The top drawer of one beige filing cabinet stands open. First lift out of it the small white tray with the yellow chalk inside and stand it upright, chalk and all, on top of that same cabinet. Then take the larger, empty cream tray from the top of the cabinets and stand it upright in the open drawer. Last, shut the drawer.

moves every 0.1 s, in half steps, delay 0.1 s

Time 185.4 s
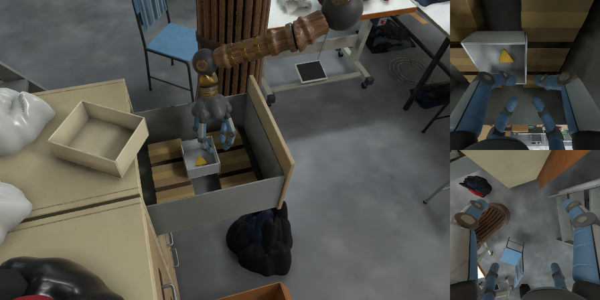C552 R335605564500600492432506573195t500390679i609500679m500609679r391500679e432551536 L497731439512590458552531580058t500539679i538500678m500462678r462500678e583624472

hold
hold
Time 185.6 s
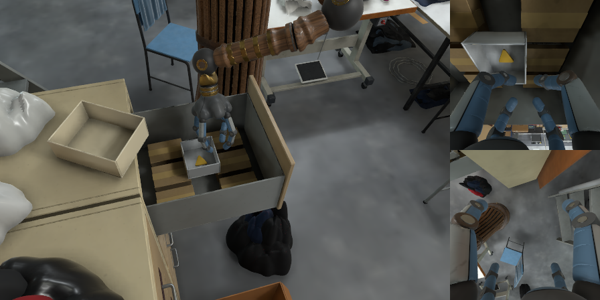C552 R335605564500600492432506573195t500390679i609500679m500609679r391500679e432551536 L497731439511590458552531580058t500539679i538500678m500462678r462500678e584624472

hold
L500522500500502500500t500495500i496500500m500504500r504500500
L503548497e492528503
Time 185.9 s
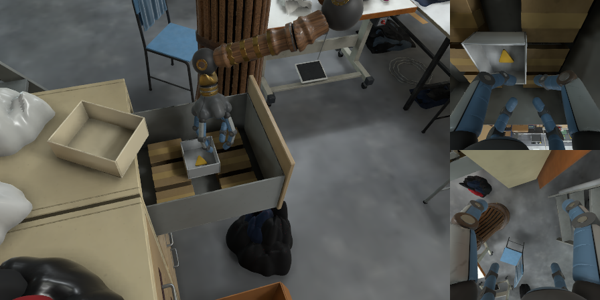C552 R335605564500600492432506573195t500390679i609500679m500609679r391500679e432551536 L497731439511590458552531580058t500539679i538500678m500462678r462500678e583624472

L504556498t500495500i496500500m500504500r504500500e489532503
L503552500499500501500t500495500i496500500m500504500r504500500e489532503
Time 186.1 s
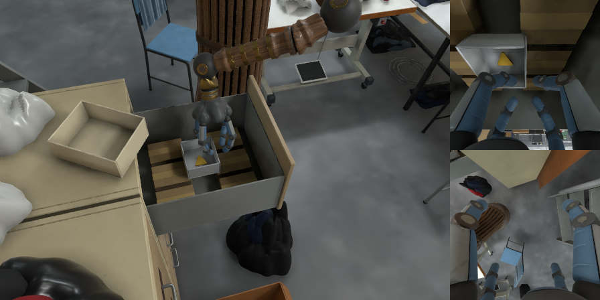C552 R335605564500600492432506573195t500390679i609500679m500609679r391500679e432551536 L497735438511590458553531579054t500537679i537500679m500463679r463500679e583627473

L499542501t500495500i496500500m500504500r504500500
L499530501t500495500i496500500m500504500r504500500
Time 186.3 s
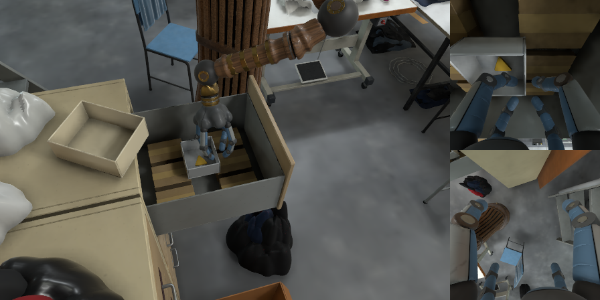C552 R335605564500600492432506573195t500390679i609500679m500609679r391500679e432551536 L498743438511590458552531579047t500533679i534500679m500466679r466500679e582630473

L499518501t500495500i496500500m500504500r504500500
L500510503t500495500i496500500m500504500r504500500
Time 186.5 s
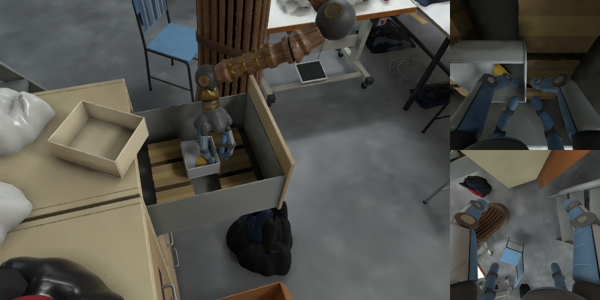C552 R335605564499600492432506573195t500390679i609500679m500609679r391500679e432551536 L498747437511590457552531579041t500529679i532500679m500468679r469500679e581633474

Lt500495500i495500500m500504500r504500500
L500500503t500495500i495500500m500505500r505500500
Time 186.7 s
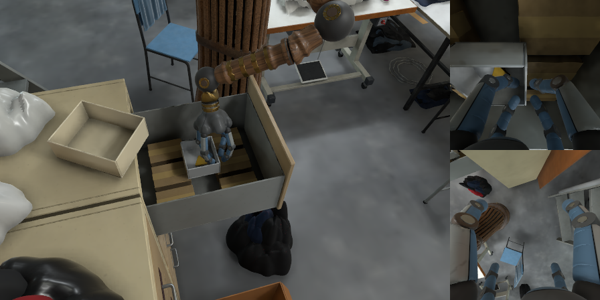C552 R335605564500600492432506573195t500390679i609500679m500609679r391500679e432551536 L497748437511590457552531579036t500526679i529500679m500471679r471500679e581634474

Lt500495500i495500500m500505500r505500500
Lt500495500i495500500m500505500r505500500
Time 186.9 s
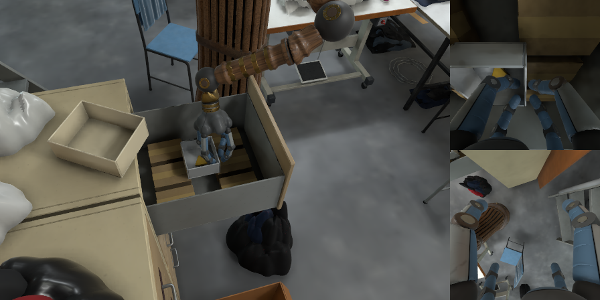C552 R335605564500600492432506573195t500390679i609500679m500609679r391500679e432551536 L498748437510590457552531579031t500523679i526500679m500473679r473500679e581634474

Lt500495500i495500500m500505500r505500500
Lt500495500i495500500m500505500r505500500
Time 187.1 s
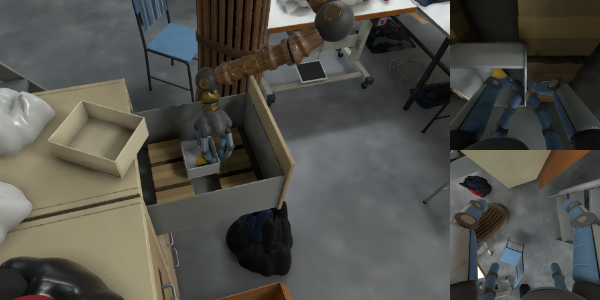C552 R335605564500600492432506573195t500390679i609500679m500609679r391500679e432551536 L498749437510590457552531579026t500521679i524500679m500475679r475500679e581634474

Lt500495500i495500500m500505500r505500500
Lt500495500i495500500m500505500r505500500
